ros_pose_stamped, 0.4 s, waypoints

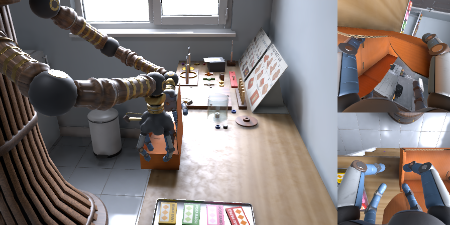R 618 -142 103, 0 0 -100, 69 73 0, 77, tips 0 -47 179, 47 3 181, 0 50 181, -47 0 179. L 614 109 105, 0 -94 -33, 86 -17 49, 195, tips 0 109 179, 110 0 178, 0 -111 179, -110 0 179. Base. Camera 797 -1160 799, -11 88 -45, 99 11 -3
right_pose: {position: {x: 0.6178, y: -0.1425, z: 0.1035}, orientation: {x: -0.370, y: -0.929, z: -0.002, w: 0.003}}
right_gripper: {position: 0.0771}
right_thumb: {thumb_x: 0.0000, thumb_y: -0.0469, thumb_z: 0.1786}
right_index: {index_x: 0.0470, index_y: 0.0032, index_z: 0.1806}
right_middle: {middle_x: 0.0005, middle_y: 0.0499, middle_z: 0.1812}
right_ring: {ring_x: -0.0466, ring_y: -0.0005, ring_z: 0.1785}
left_pose: {position: {x: 0.6137, y: 0.1090, z: 0.1054}, orientation: {x: 0.710, y: 0.402, z: -0.284, w: 0.503}}
left_gripper: {position: 0.1954}
left_thumb: {thumb_x: 0.0000, thumb_y: 0.1092, thumb_z: 0.1788}
left_index: {index_x: 0.1096, index_y: 0.0000, index_z: 0.1782}
left_middle: {middle_x: 0.0001, middle_y: -0.1106, middle_z: 0.1790}
left_ring: {ring_x: -0.1100, ring_y: 0.0001, ring_z: 0.1791}
base: {forward: 0.0000, left: 0.0000, turn_left: 0.000}

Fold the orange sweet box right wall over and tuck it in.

right_pose: {position: {x: 0.6176, y: -0.1211, z: 0.1027}, orientation: {x: -0.369, y: -0.929, z: 0.016, w: -0.005}}
right_gripper: {position: 0.0877}
right_thumb: {thumb_x: 0.0000, thumb_y: -0.0546, thumb_z: 0.1786}
right_index: {index_x: 0.0545, index_y: -0.0003, index_z: 0.1786}
right_middle: {middle_x: 0.0001, middle_y: 0.0545, middle_z: 0.1787}
right_ring: {ring_x: -0.0546, ring_y: -0.0005, ring_z: 0.1785}
left_pose: {position: {x: 0.6137, y: 0.1104, z: 0.0994}, orientation: {x: 0.705, y: 0.412, z: -0.292, w: 0.497}}
left_thumb: {thumb_x: 0.0000, thumb_y: 0.1099, thumb_z: 0.1789}
left_index: {index_x: 0.1366, index_y: -0.0100, index_z: 0.1642}
left_middle: {middle_x: 0.0001, middle_y: -0.1086, middle_z: 0.1790}
left_ring: {ring_x: -0.1094, ring_y: 0.0001, ring_z: 0.1794}
base: {forward: 0.0000, left: -0.0001, turn_left: 0.000}
